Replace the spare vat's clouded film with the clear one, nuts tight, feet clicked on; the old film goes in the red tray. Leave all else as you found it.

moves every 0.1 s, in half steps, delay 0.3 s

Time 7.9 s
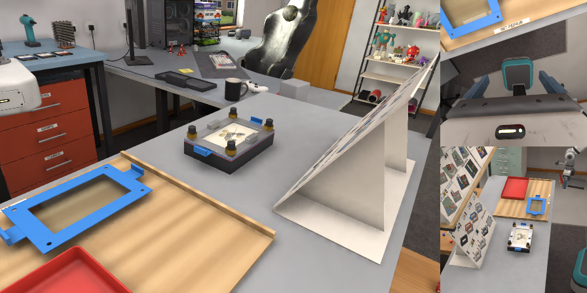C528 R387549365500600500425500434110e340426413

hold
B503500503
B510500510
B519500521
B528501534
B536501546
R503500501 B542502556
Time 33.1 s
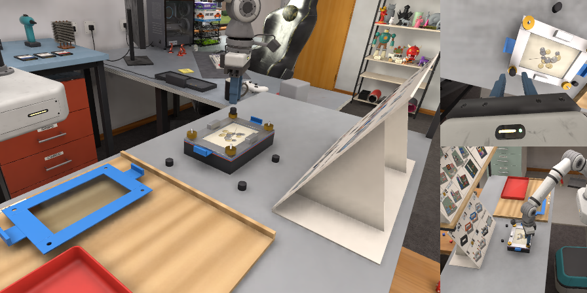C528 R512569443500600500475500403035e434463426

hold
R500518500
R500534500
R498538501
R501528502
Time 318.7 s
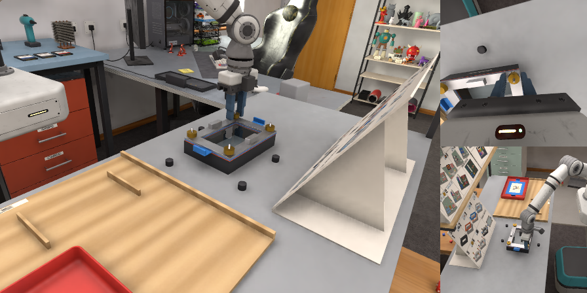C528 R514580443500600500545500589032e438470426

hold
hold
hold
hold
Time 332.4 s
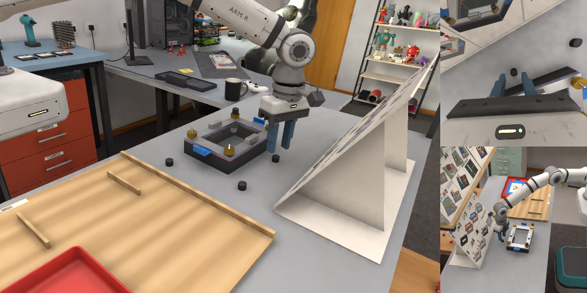C528 R538584405500600499414500449035e450493407

hold
R498516501
R498532501502502499500
R498538501
R500530500
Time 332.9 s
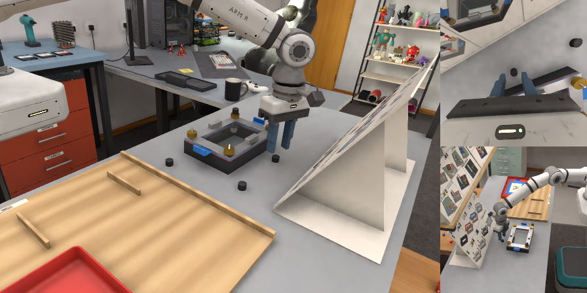C528 R538584405500600499414500449035e451494407

hold
R501504502
R500498500
R500500500500500500474
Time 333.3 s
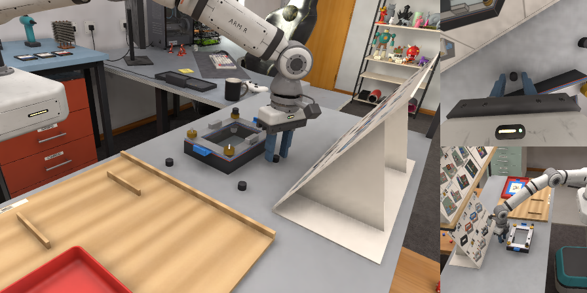C528 R538591405500600500414500450035e452497406

hold
hold
hold
hold
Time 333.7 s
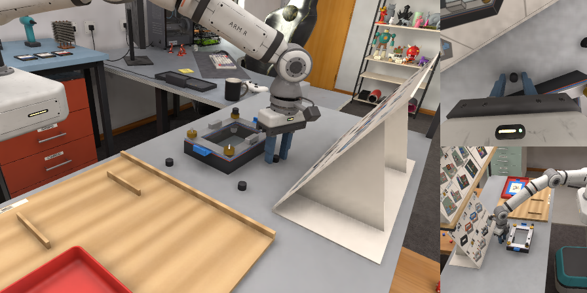C528 R538591405500600500414500450028e452497406

hold
hold
hold
R500478500500500500494
R500456500
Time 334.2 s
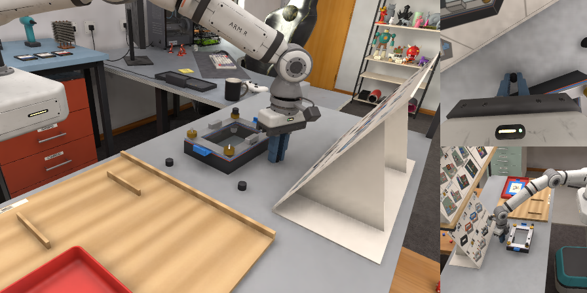C528 R538591405500600500414500450015e452497406

R498432501
R496422501
R499422509
R497438522
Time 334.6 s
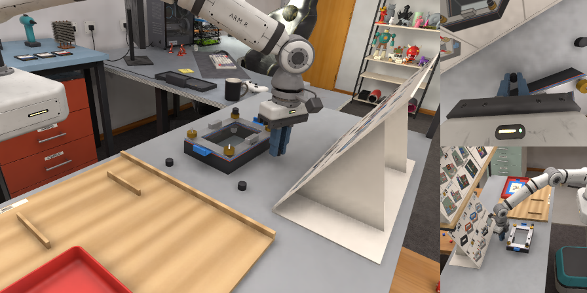C528 R538583405500600500414500450015e450492406

R494462546
R492482566
R492494572
R493500568
